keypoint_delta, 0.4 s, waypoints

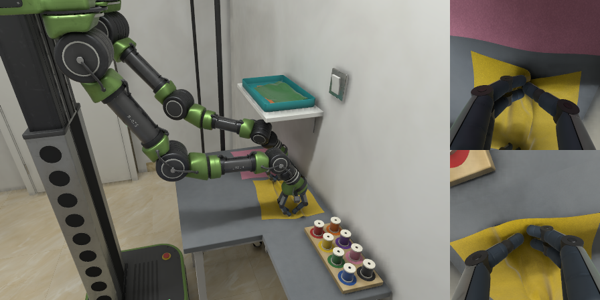R 225 762 861, -1 100 0, -100 -1 -1, 6, tips 0 -10 142, 12 11 144, -12 15 145. L 193 745 1058, 0 100 0, 98 0 21, 0, tips 0 5 143, 12 -7 145, -12 -7 145. Base. Camera 777, -2 50 87, 100 3 0

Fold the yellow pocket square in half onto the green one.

R500502500494499499506499499t500505499i500495500m500494500 L500500500t500495498i500503499m500505498 B500500500
